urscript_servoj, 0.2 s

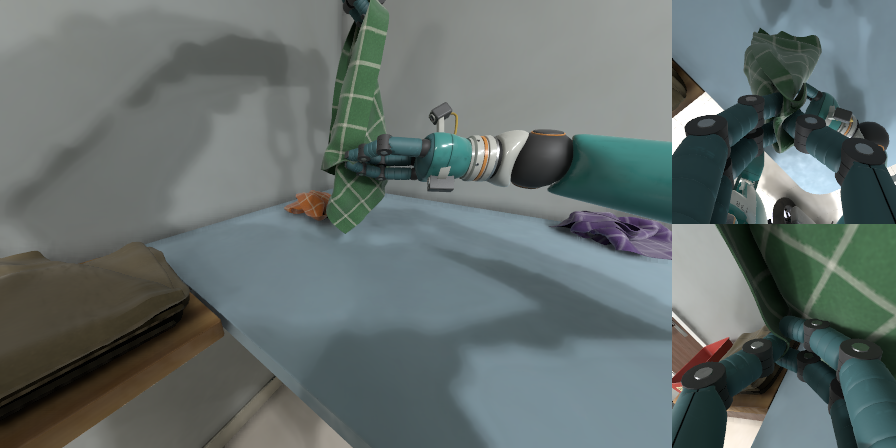R joints 64 40 -39 85 139 -47 39, 535 45 140, 0 100 0, 87 0 -50, 0, tips 0 -5 145, 12 5 148, -12 -1 146. L joints 141 29 -98 36 -56 104 -29, 592 43 333, 0 -1 -100, 41 -91 1, 0, tips 0 5 146, 12 -4 147, -12 -5 148. Torso joints 423. Base. Head 10 22. Camera 193 16 173, 91 16 -38, 17 -98 0
servoj([1.1185, 0.6986, -0.6834, 1.4810, 2.4264, -0.8234, 0.6829]) # right
rq_move(255) # right
set_thumb([0.000, -0.005, 0.145]) # right
set_index([0.012, 0.005, 0.148]) # right
set_middle([-0.012, -0.001, 0.146]) # right
servoj([2.4617, 0.5116, -1.7025, 0.6327, -0.9817, 1.8186, -0.4992]) # left
rq_move(255) # left
set_thumb([0.000, 0.005, 0.146]) # left
set_index([0.012, -0.004, 0.147]) # left
set_middle([-0.012, -0.005, 0.148]) # left
set_torso([0.423])
set_base([0.000, 0.000, 0.0000])
set_head([0.1743, 0.3845])

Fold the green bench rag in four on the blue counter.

set_thumb([0.000, 0.023, 0.127]) # right
set_index([0.012, -0.021, 0.133]) # right
set_middle([-0.012, -0.022, 0.133]) # right
set_thumb([0.000, -0.024, 0.126]) # left
set_index([0.012, 0.020, 0.133]) # left
set_middle([-0.012, 0.020, 0.133]) # left
set_base([0.000, 0.000, 0.0001])
